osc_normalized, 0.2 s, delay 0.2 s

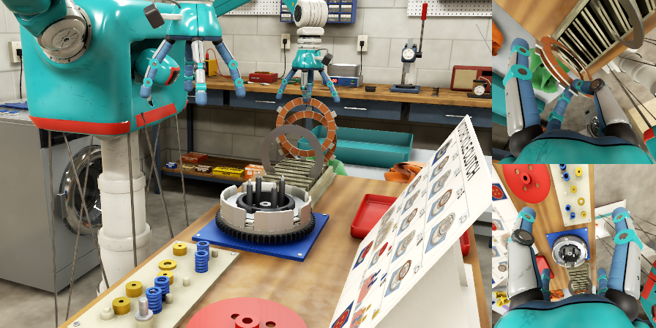R 382 -405 1150, -1 0 -100, -50 87 1, 126, tips 0 -73 123, 72 0 123, 0 72 123, -72 0 123. L 469 162 1069, 1 0 -100, -8 -100 0, 0, tips 0 5 122, 80 0 120, 0 -5 122, -76 0 122. Base. Camera 657 -1074 1242, -26 92 -28, 96 28 2

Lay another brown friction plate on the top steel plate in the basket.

[0.000, 0.000, 0.000, 0.000, 0.000, 0.000, -1.00, 0.000, 0.000, 0.000, 0.000, 0.000, 0.000, 0.000, 0.000, 0.000, 0.000, 0.000, 0.000, -0.002, -0.030, 0.283, -0.072, -0.004, 0.014, 0.99, 0.000, 0.000, 0.000, -0.013, 0.000, 0.005, 0.000, 0.000, 0.000, 0.000, 0.000, 0.000, 0.000, 0.000, 0.000]
